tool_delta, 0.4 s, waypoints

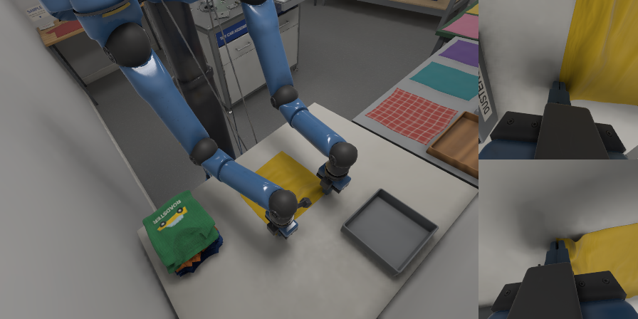R 13 783 294, -5 100 6, -62 -8 78, 4. L 200 782 434, -5 100 6, -62 -8 78, 1. Base. Camera 796, -13 78 61, 99 16 0

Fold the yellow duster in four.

R500501501500500500502 L500501502500500500499 B500500500
